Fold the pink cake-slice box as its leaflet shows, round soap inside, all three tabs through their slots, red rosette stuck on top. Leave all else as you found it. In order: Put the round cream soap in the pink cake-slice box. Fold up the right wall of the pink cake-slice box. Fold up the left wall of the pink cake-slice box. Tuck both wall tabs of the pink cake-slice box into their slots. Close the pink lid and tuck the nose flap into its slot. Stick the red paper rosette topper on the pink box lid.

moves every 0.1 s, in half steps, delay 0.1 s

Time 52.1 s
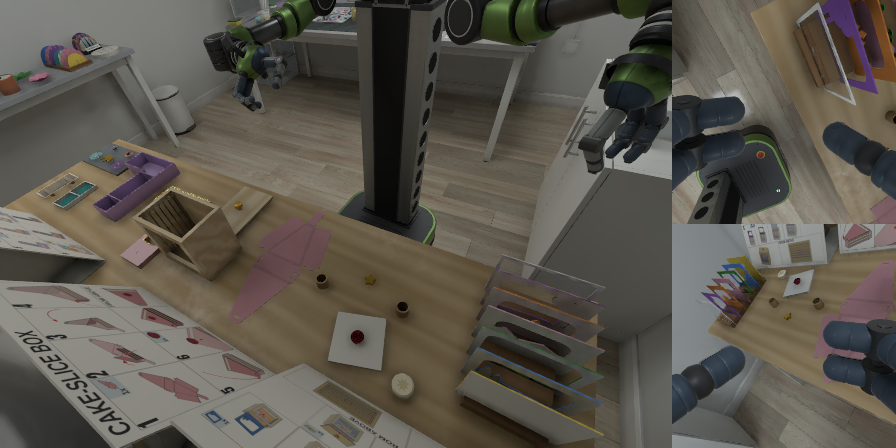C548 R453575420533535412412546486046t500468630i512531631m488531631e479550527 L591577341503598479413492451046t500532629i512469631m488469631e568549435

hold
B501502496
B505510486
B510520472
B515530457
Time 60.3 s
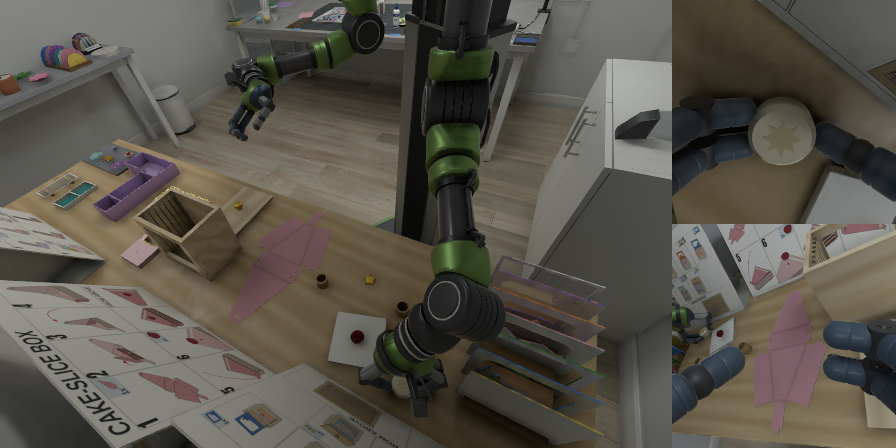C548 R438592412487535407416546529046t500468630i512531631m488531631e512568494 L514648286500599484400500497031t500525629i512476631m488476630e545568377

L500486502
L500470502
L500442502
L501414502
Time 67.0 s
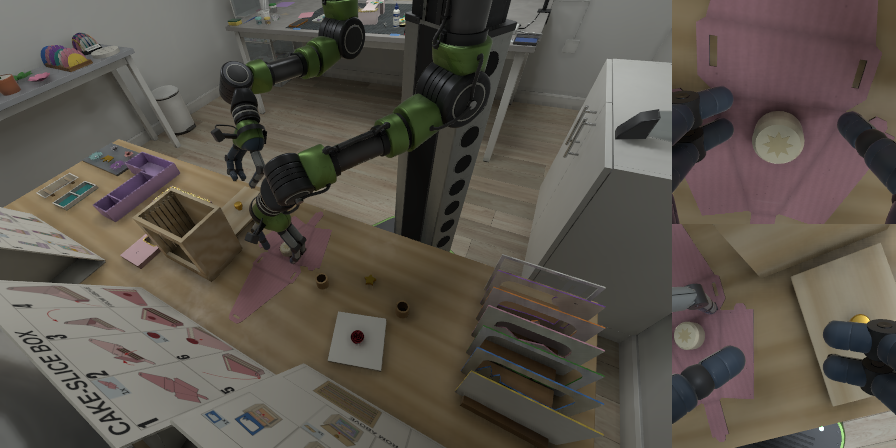C548 R432617395474586456427512567046t500468630i512531631m488531631e497569490 L452642360498600493411501545069t500545645i512460645m488459645e548569392

R505504497 L471502443523510489500
R521530483 L479508460517508492500
R538560464 L491516477
R552584449500498500500 L498522493
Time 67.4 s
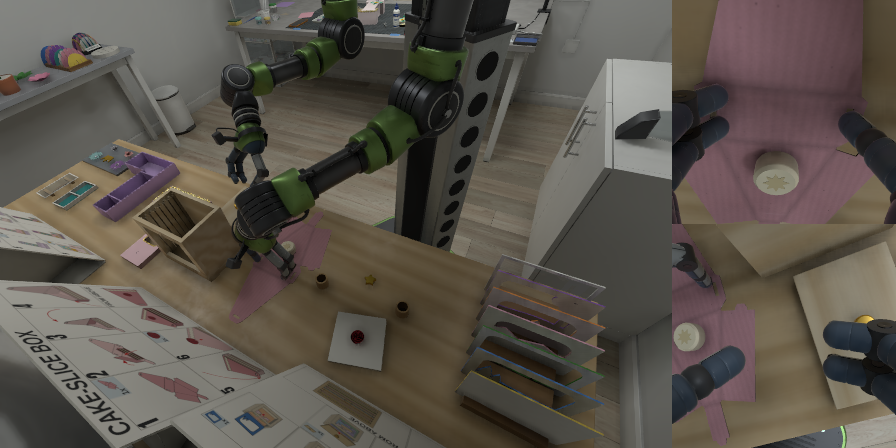C548 R434621392474586456427512567046t500468630i512531631m488531631e497569490 L447643351504600506413500550073t500546646i512456646m488456647e533568383

R556594442 L500524500
R558598442500500500500 L502522500
R553596443500502500500 L502524500i500500501
R539570458
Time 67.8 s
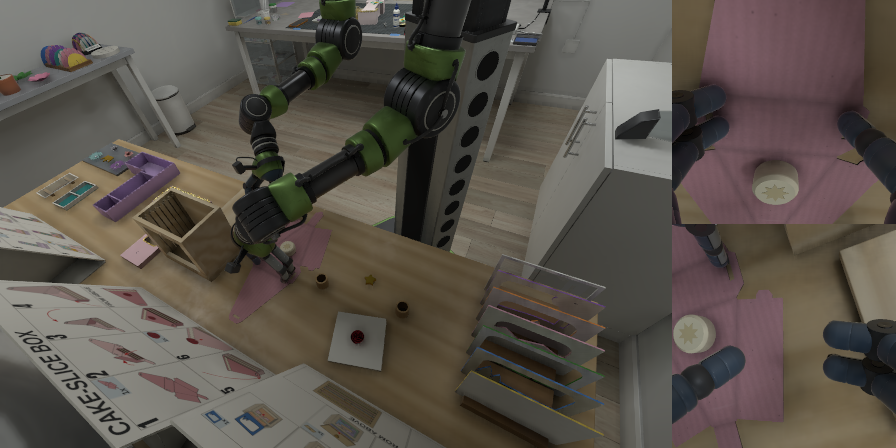C548 R443636383474586456427512567046t500468630i512531631m488531631e494569486 L447644351504600505414500550073t500545645i512455645m488456647e531568382

Li500501502
hold
R501504496 Li500502502
hold
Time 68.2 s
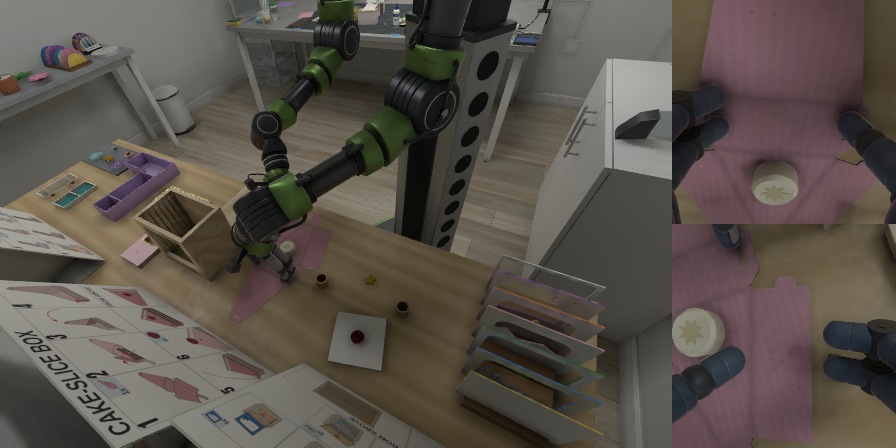C548 R445641380473586456427512567046t500468630i512531631m488531631e493569484 L447644351504600505414500550073t500544645i512454646m488455647e531568382

Lt500502501
R501508496 L504524499i500503503
R501520494
R504530493
R502532492
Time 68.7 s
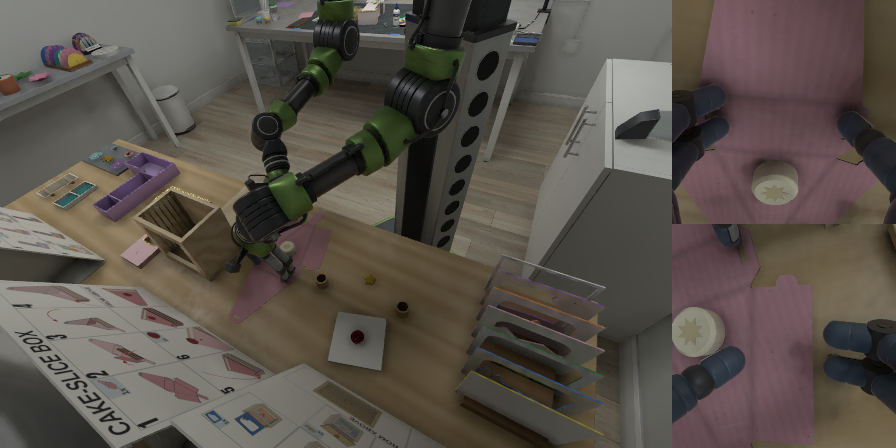C548 R446642380474586456427512567046t500468630i512531631m488531631e493569484 L447644351504600505413501550073t500545645i512455646m488455647e531568382

R502524492 Lt500502500i500503502
R504514491
R507506487
R512504486
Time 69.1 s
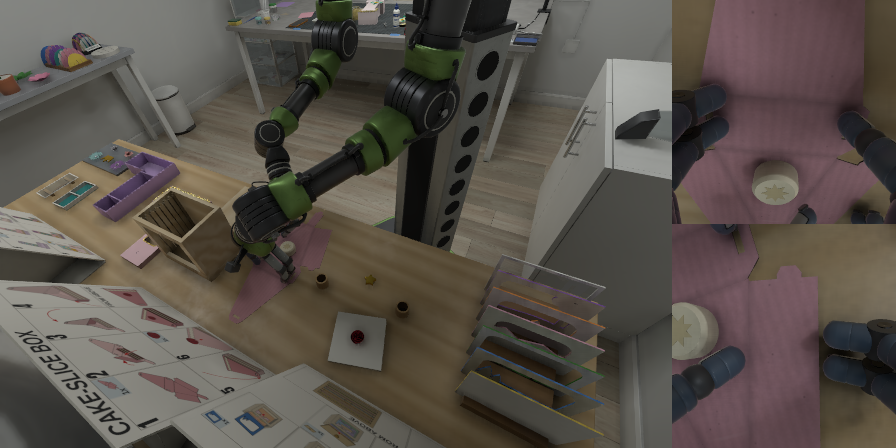C548 R446646379473586456427512567046t500468630i512531631m488531631e492569482 L447644351504600505414501550073t500545645i512455646m488455647e531568382

R512500486
R507494489 Lt500503501
R504488493 Li500504502
R502480492
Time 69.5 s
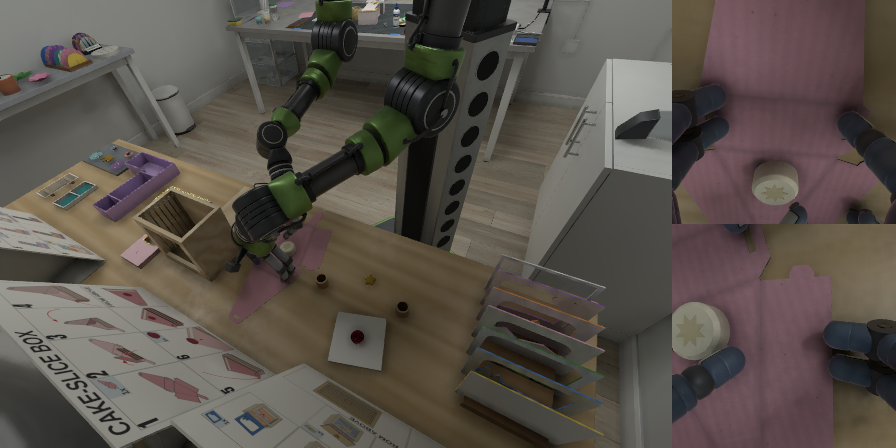C548 R448646378473586456427512567048t500468630i512531631m488534631e492569482 L447644351504600505414501550073t500545645i512455646m488455647e531568382

R504476493m500495499
R504476491m500494499
R505476489m500493499
R507478489m500492498
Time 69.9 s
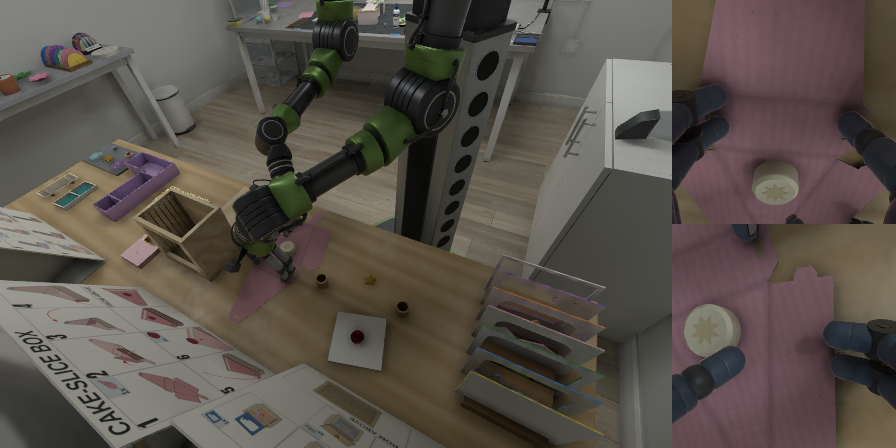C548 R448642377473586456427512567048t500468630i512531631m488536632e492569483 L447644351504600505414501550073t500545646i512455647m488455647e531568382

R501484494m500491498
R490494506m500490498
R482508514m500490498
R479522517 Li500504502
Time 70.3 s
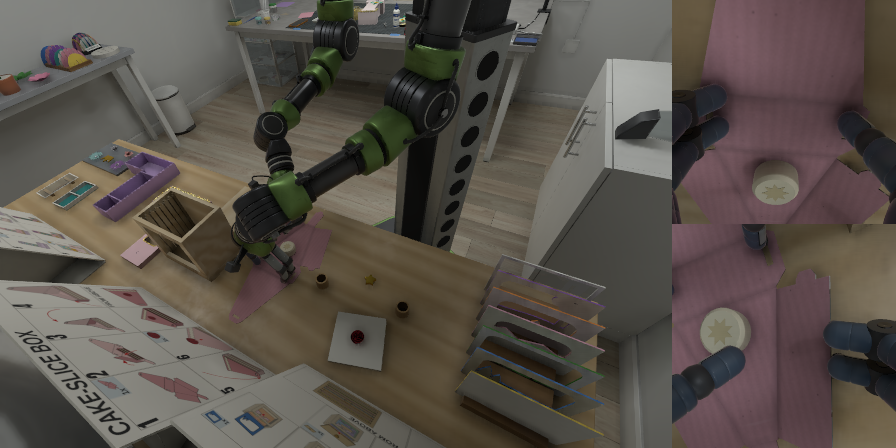C548 R448640377473586456427512567046t500468630i512531631m488530631e493569484 L447644351504600505414501550073t500545646i512455647m488455647e531568382

R482530514m500497499 Lt500503500i500504502
R490532508m500504501 L502526500t500503500
R494524500m500505501
R498516500m500505501
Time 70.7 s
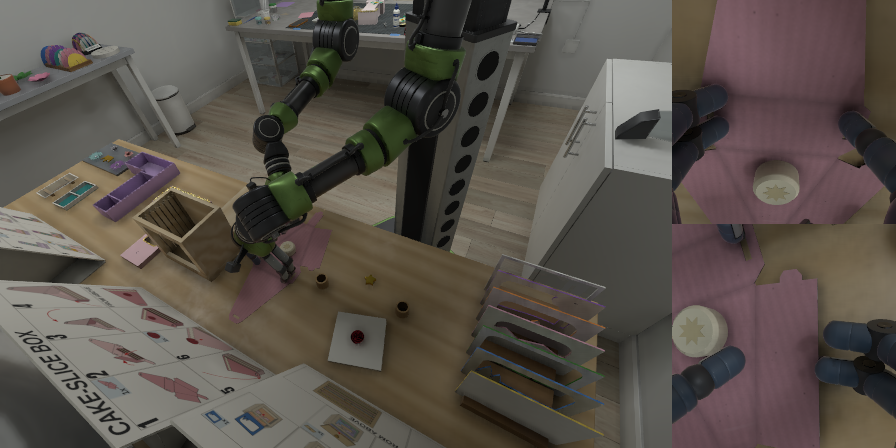C548 R446644380474586456427512567044t500468630i512531631m488527630e492569483 L447644351504600505414501550073t500546645i512456647m488455647e531568382

hold
R499504498
hold
hold
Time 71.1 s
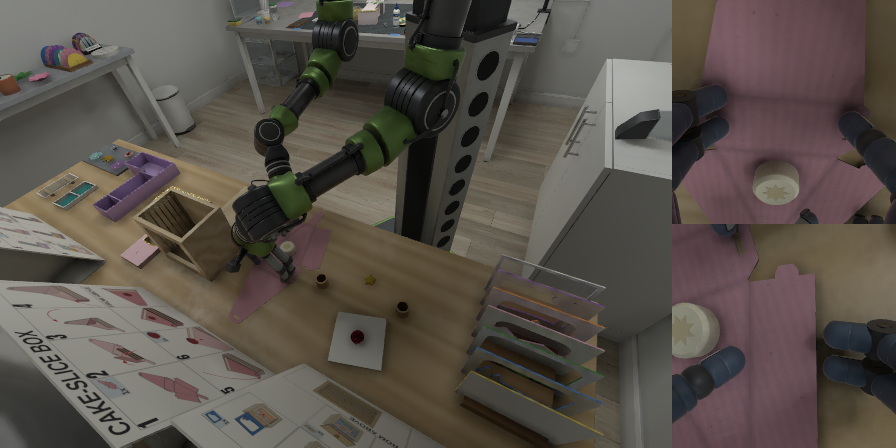C548 R446645380473586456427512567046t500468630i512531631m488531630e492569483 L447644351504600505414501550073t500545645i512456647m488455647e531568382

hold
hold
R497502497
R495502495
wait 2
Li500504501
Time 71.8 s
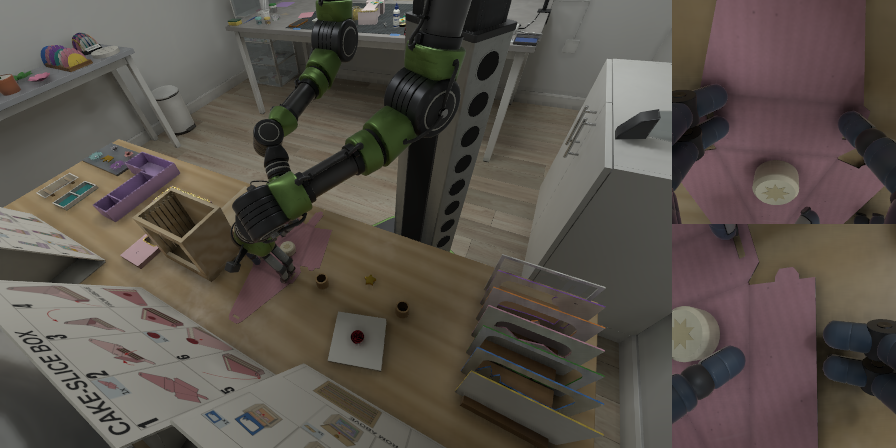C548 R446645379473586456427512567046t500468630i512531631m488531630e492569482 L447644351504600505414501550073t500545645i512455647m488455647e531568382

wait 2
R500506500
R504508499500502500500
R507508498
R508504494
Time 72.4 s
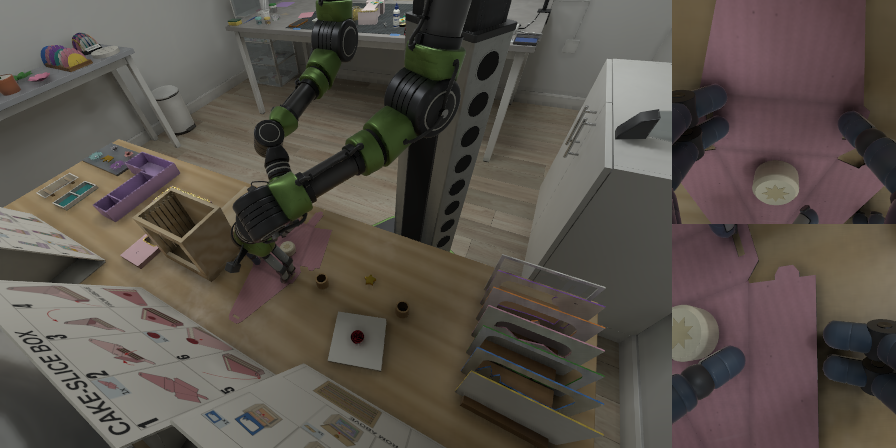C548 R446646379473586456427512568046t500468630i512531631m488531630e492569482 L447644351504600505414501550073t500545645i512455646m488455647e531568382

R507500489
R507496487
R507488489 Li500505502
R504480491
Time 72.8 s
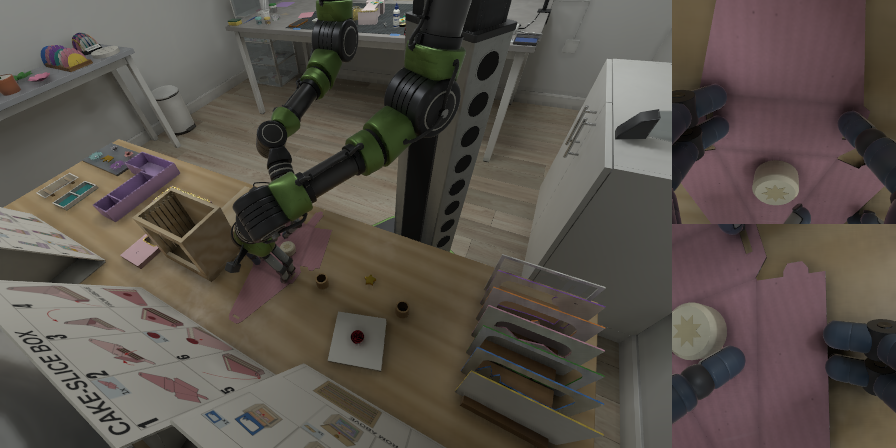C548 R447645378473586456428512568047t500468630i512531631m488533631e492569482 L447644351504600505414501550073t500545645i512455646m488455647e531568382

R507474489m500497500
R507470487 Lt500504501
R513468483m500496500
R516470479m500495499
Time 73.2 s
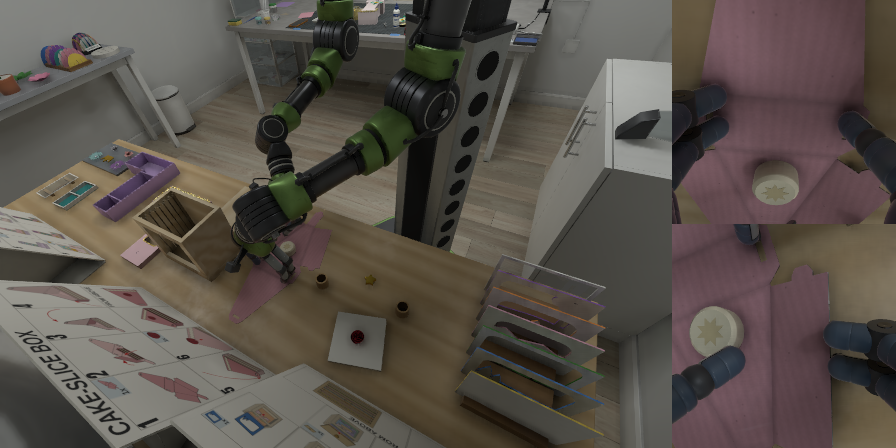C548 R449641377473586456428512568047t500468630i512531631m488534631e493569483 L447644351504600505414501550073t500545646i512455646m488455647e531568382

R520474476
R521478472
R524486471498500501500m500497499 Li500505502
R524492471495500503500 Lt500504500
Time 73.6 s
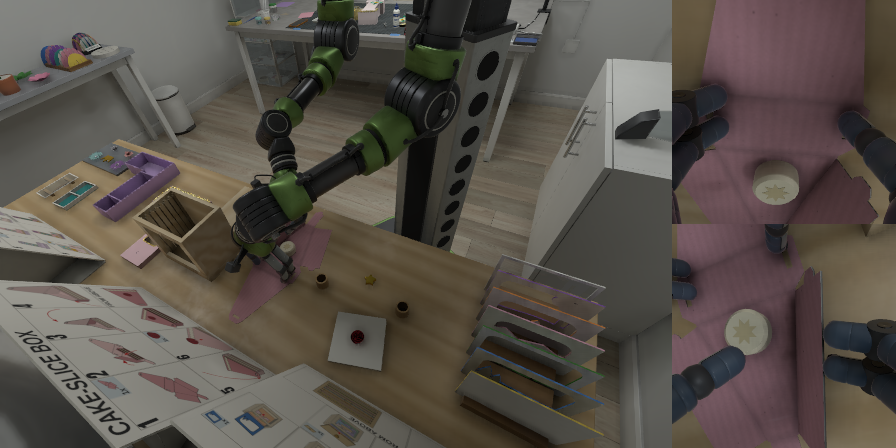C548 R452637373473586456428512568046t500468630i512531631m488531630e493569483 L447644351504600505414501550073t500545646i512455646m488455647e531568382

R523498473495500505500m500498500
R522504477494500507500
R519510480494500507500
R514512485492500506500
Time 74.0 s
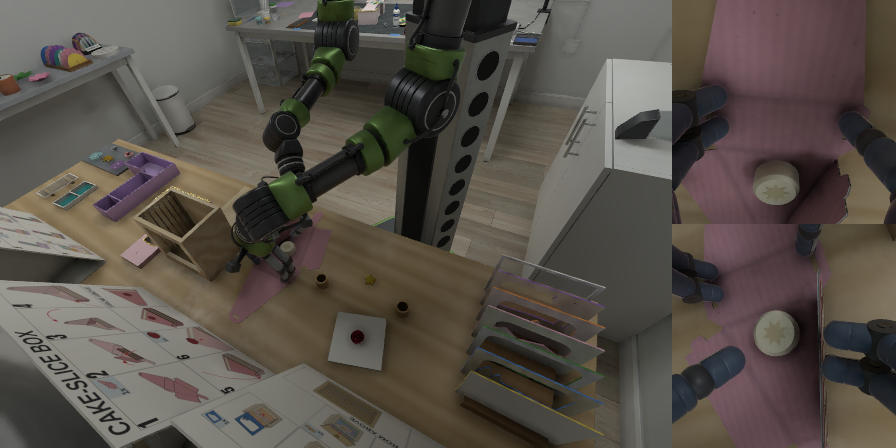C548 R456636369470583454427512568045t500468630i512531631m488529630e493569482 L447644351504600505414501550073t500546646i512456646m488455647e531568382

R509502490492500506500m500501500
R503488495492500506500
R498474500492500506500
R500470502494498509500
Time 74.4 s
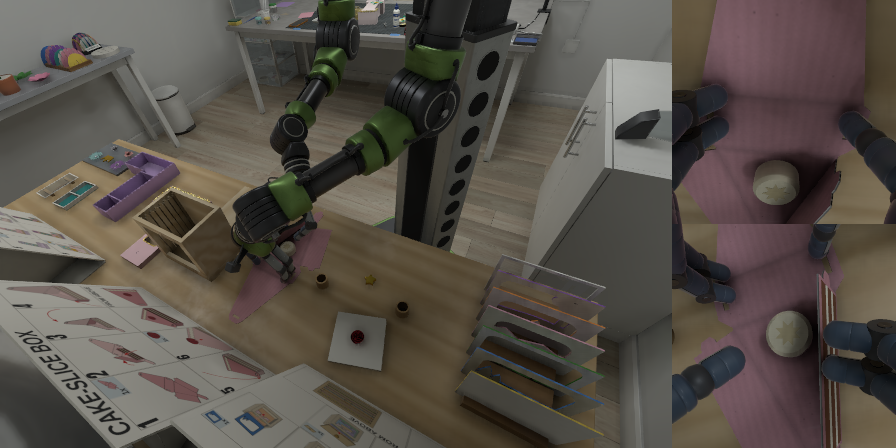C548 R458635368467580450427512567046t500468630i512531631m488530630e494569483 L447644351504600505414501550073t500546646i512456646m488455647e531568382

R514484501505490514500
R530502497516482518500m500501501
R543516494523478522500m500501500
R548524491527476523500
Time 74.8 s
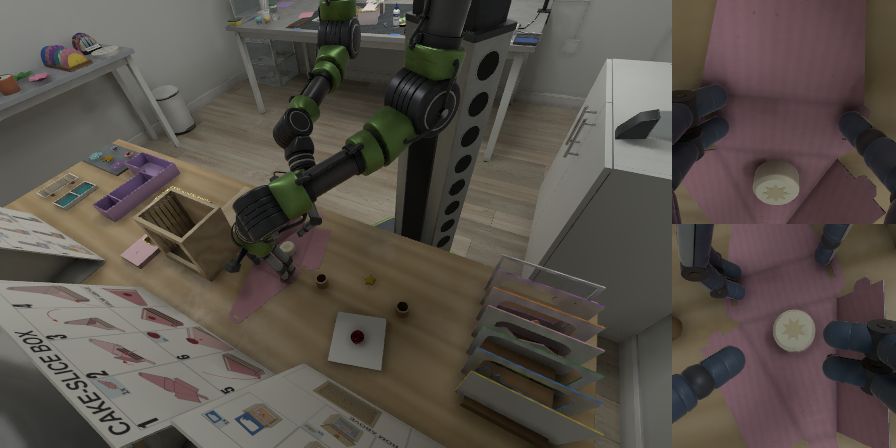C548 R460633368464579451422504563046t500468630i512531631m488531631e495569485 L447644351504600505414501550073t500546646i512456646m488455647e531568382

R551526492529474524500
R551526494529474524500
R551526494529474524500
R547524493527474523500 Lt500503500
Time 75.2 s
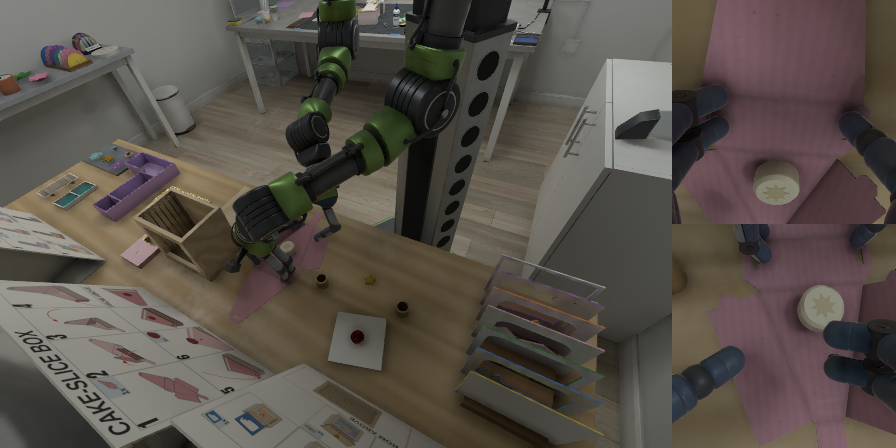C548 R470638367458581459415481548046t500468630i512531631m488531630e495569480 L447644351504600505414501550073t500546646i512456647m488455647e531568382

R534518496520482518500
hold
hold
hold
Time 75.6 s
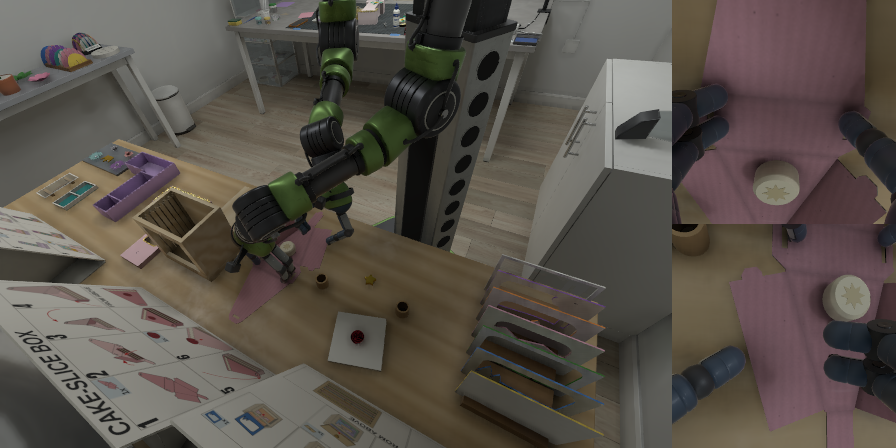C548 R474640367455581462413470540046t500468630i512531631m488531630e495569478 L447644351504600505414501550073t500546645i512456646m488455647e531568382

R499502498
hold
R497512497500498498500
R496528499500496498500
R494538499
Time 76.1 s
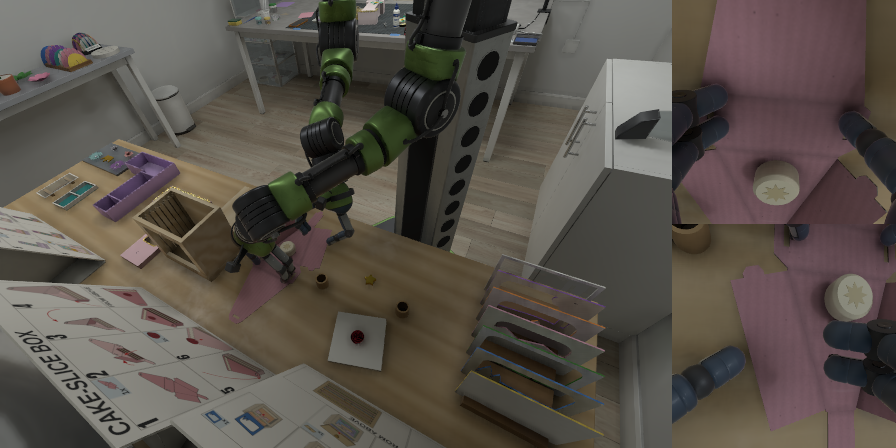C548 R474641367456581462413471539046t500468630i512531631m488531630e495568477 L447644351504600504414501550073t500546645i512456646m488455647e531568382

R492538500
R492528500 Li500504502
R490516499
R485508500
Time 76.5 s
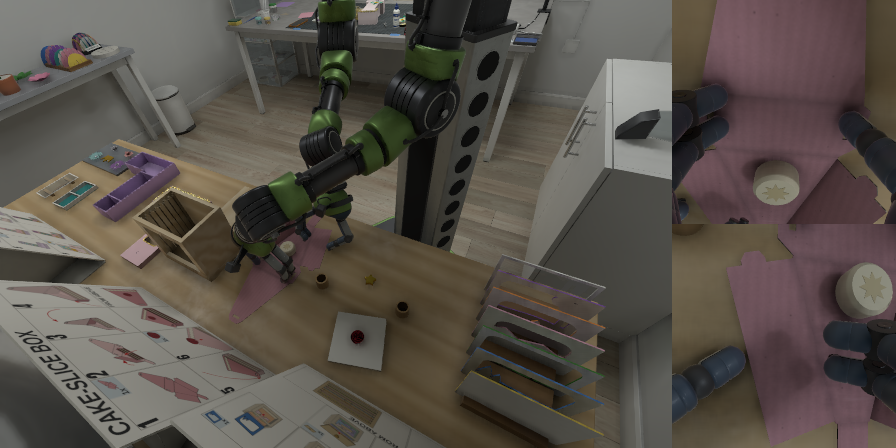C548 R473646367456581462412471538046t500468629i512531631m488531630e494568476 L447644351504600504414501550073t500546645i512456647m488455647e531568382

R481506503
R481502503
R485496502 Lt500502501
R489488501t500499501
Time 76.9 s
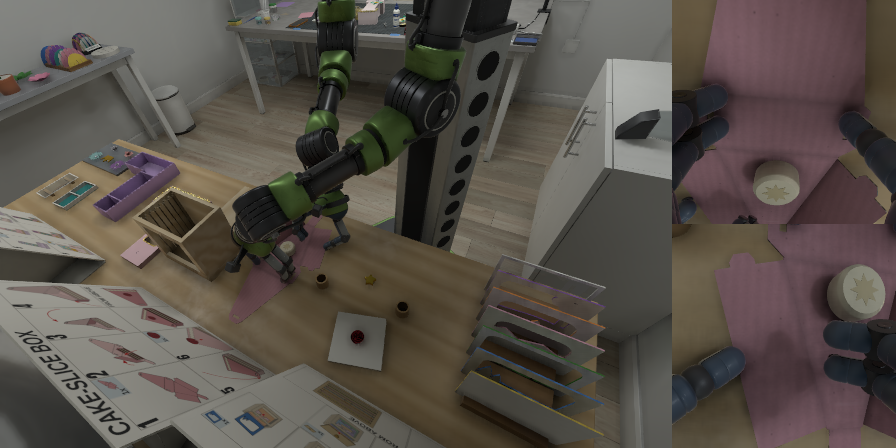C548 R471646368457582461412471538047t500467629i512531631m488531630e494568476 L447644351504600504414501550073t500546645i512456647m488455647e531568382

R490482499
R490478499t500502500
R490478499t500503499
R488478499t500504499
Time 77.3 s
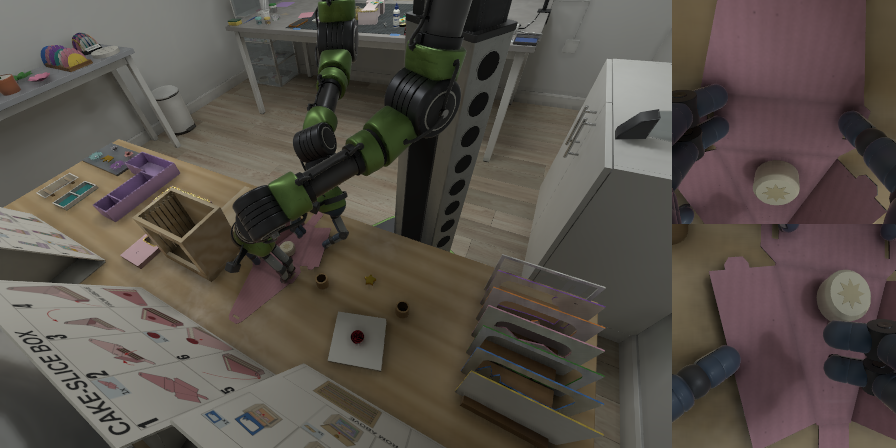C548 R471643368457582462412471538049t500465631i512531631m488531630e494568477 L447644351504600505413501550073t500546646i512456647m488455647e531568382

R485480500
R494486499t500505499
R510494494
R520508493t500505499
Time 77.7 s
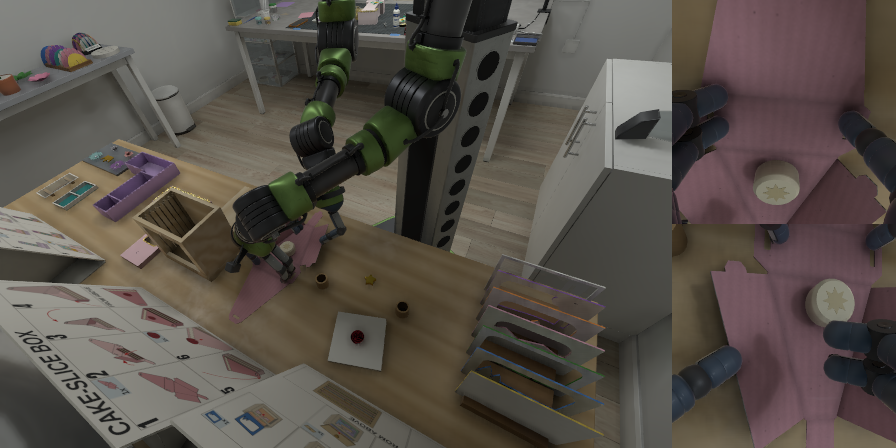C548 R470640368457582461412471538047t500467630i512531631m488531630e494569478 L447644351504600505413501550073t500546646i512456647m488455647e531568382

R525522492t500502499 Lt500502500
R520530495t500499500
R511532497t500498500
R505524497 Li500504501
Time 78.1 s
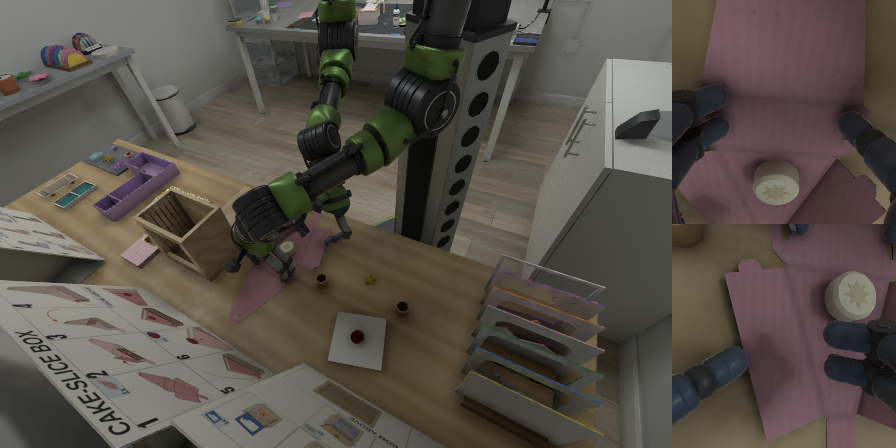C548 R473643367456581462412471538045t500470629i512531631m488531630e494568477 L447644351504600505413501550073t500545646i512456647m488455647e531568382

hold
R499508498
hold
hold
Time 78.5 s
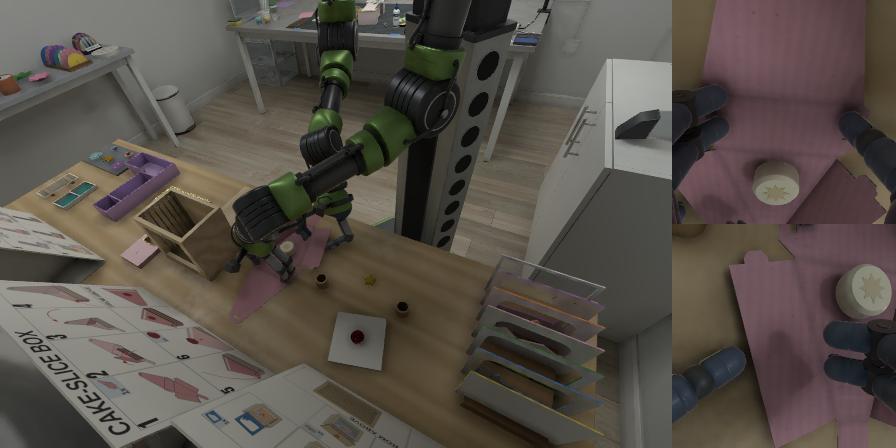C548 R474645367456581462412471538046t500468629i512531631m488531630e494568476 L447644351504600505413501550073t500545645i512455646m488455647e531568382

hold
R494504500 Li500504502
R491506502
R487506501
R487502501502500500500
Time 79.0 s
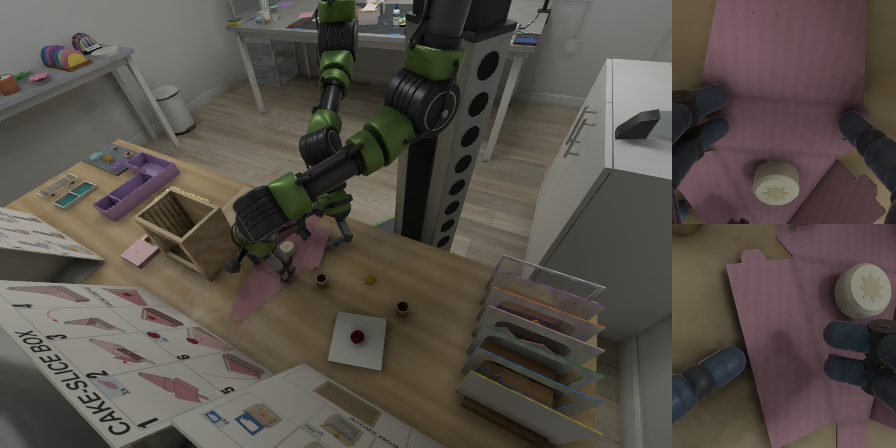C548 R473645367456581462412471538046t500468629i512531631m488531630e494568476 L447644351504600505413501550073t500545645i512455646m488455647e531568382

R485498500
R485496502
R487490501
R487482501
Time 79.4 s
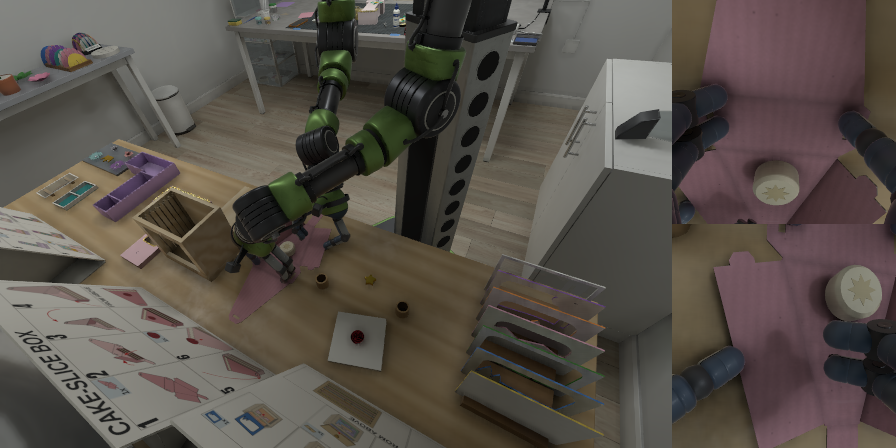C548 R471645368456582462412470538047t500467629i512531631m488531630e494568476 L447644351504600505413501550073t500546645i512456646m488455647e531568382

R487474501t500501500
R483470502
R477468502
R472470503t500503500
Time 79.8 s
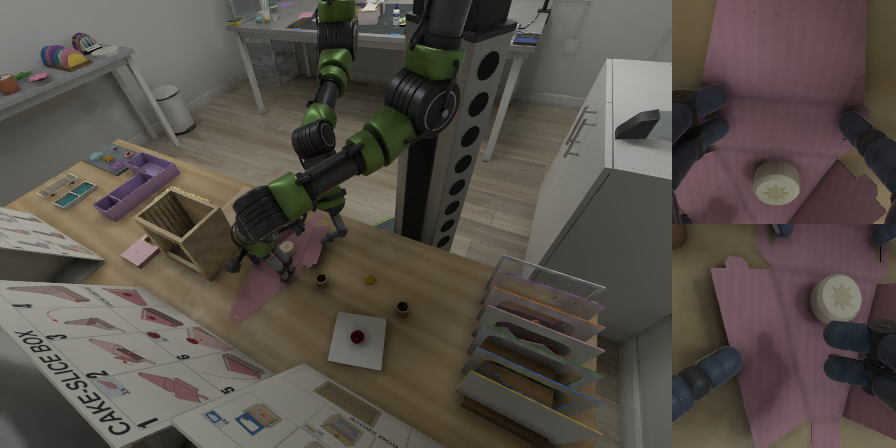C548 R470641368457582462412471538048t500466630i512531631m488531630e494568477 L447644351504600505413501550073t500546645i512456646m488455647e531568382

R466476504
R461480507
R459488508498502501500t500503500
R459494508493500502500
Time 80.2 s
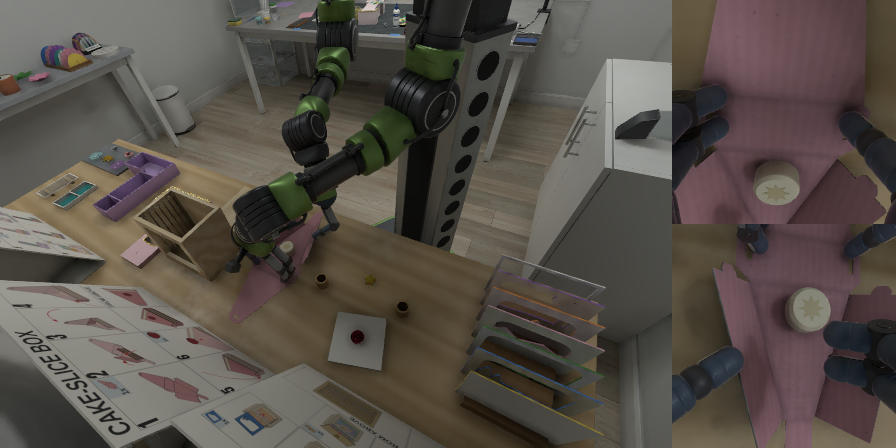C548 R464635369457581462412471538046t500468629i512531631m488531630e494569479 L447644351504600505413501550073t500546645i512456646m488455647e531568382

R461504509491500502500
R465512510491500502500 Li500504503
R469518509493502502500
R475518508493502504500t500498501
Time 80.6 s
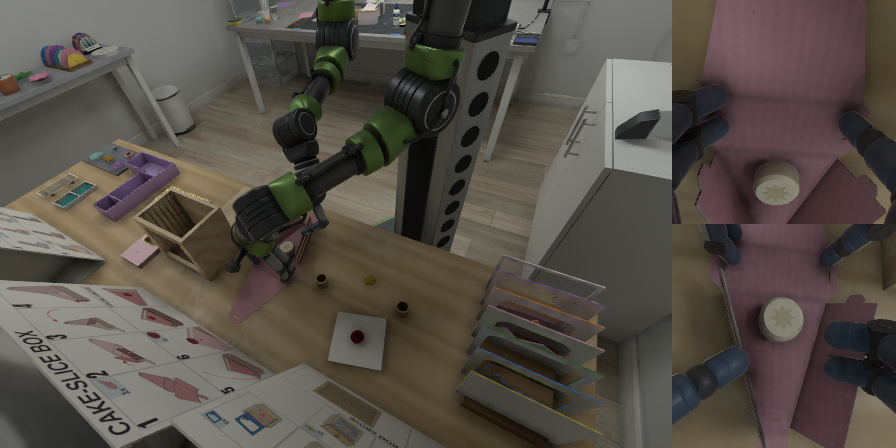C548 R459635371456579458412472539044t500470629i512531631m488531630e494569480 L447644351504600504413501550073t500546645i512456647m488455647e531568382

R485504502491500504500 Lt500502501i500504502
R496490501491500504500 Lt500502501
R500476498489500501500t500499500
R504468501489500501500t500499500
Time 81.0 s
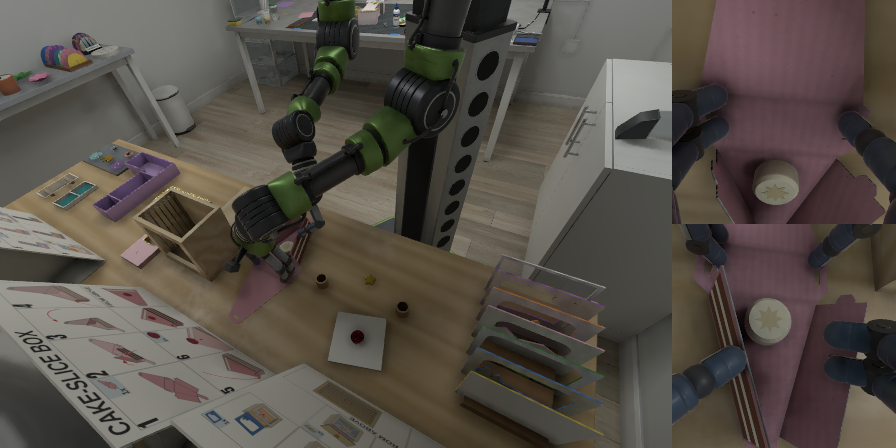C548 R457636371454576454413472541046t500468630i512531631m488531630e494569483 L447644351504600504413501550073t500545646i512455647m488455647e531568382

R508476510485506494500
R514488520481514487500
R518498527478518482500 Li500504501
R521502532474520479500
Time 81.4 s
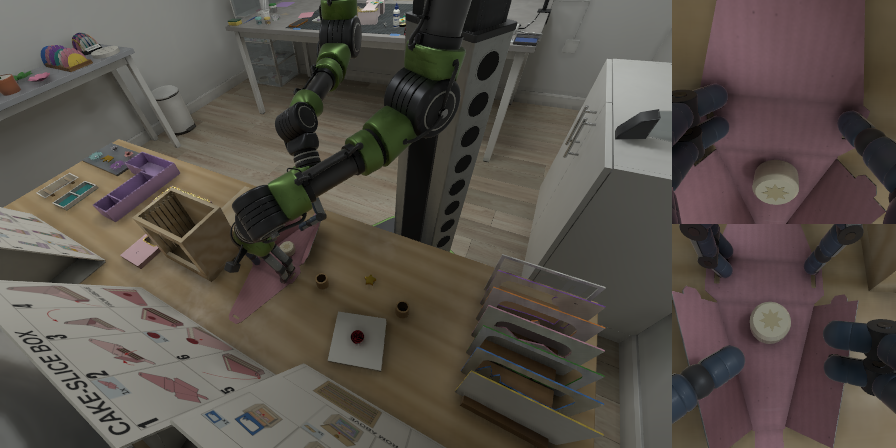C548 R460632374455574449414481548046t500468630i512531631m488531630e497569490 L447644351504600504413501550073t500545646i512455647m488455647e531568382

R523502533475520477500
R521502532474520479500 Lt500502500
R515502522483516485500
hold
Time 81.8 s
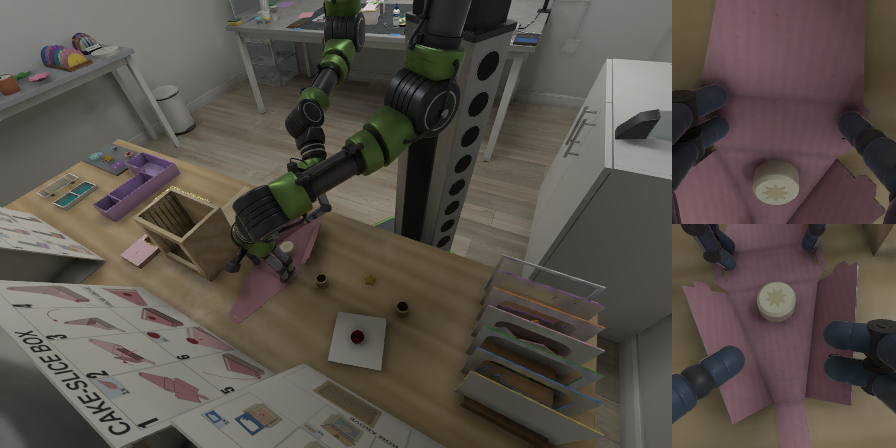C548 R463632379458572444418497558046t500468630i512531631m488531630e499569497 L447644351504600505413501550073t500545646i512455647m488455647e531568382

Lt500502500
R499502498499500498500
hold
hold
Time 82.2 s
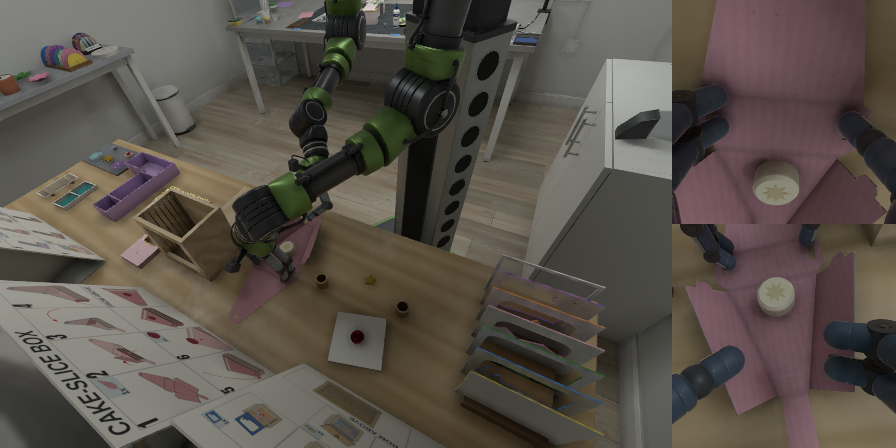C548 R464632380458571444420500560046t500468630i512531631m488531630e500569499 L447644351504600505413501550073t500545645i512456646m488455647e531568382

R499502498500500500500
Rt500498502i500502502m500502502
Rt500488510i500511510m500511510
Rt500473516i500527516m500526516
Rt500465513i500532514m500531514
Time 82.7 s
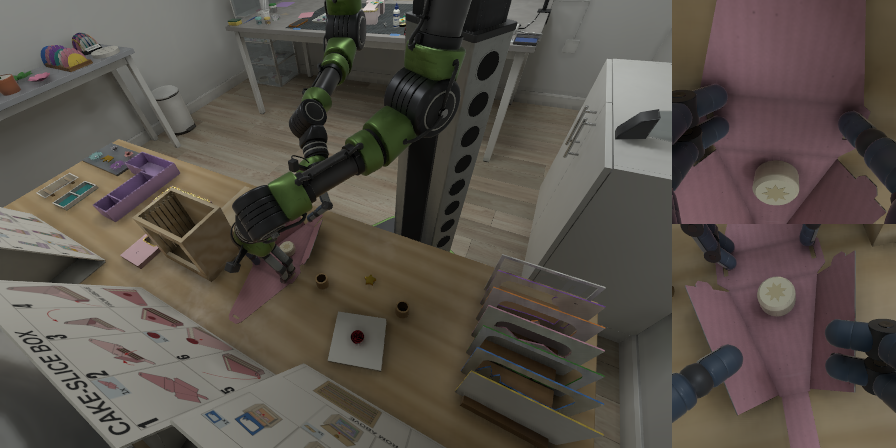C548 R464632380458571443420500560054t500464633i512534634m488535634e500569499 L447644351504600504413501550073t500545645i512456646m488455647e531568382

Rt500471506i500526507m500526507
Ri500514501
Rt500493499i500509499m500510499
hold
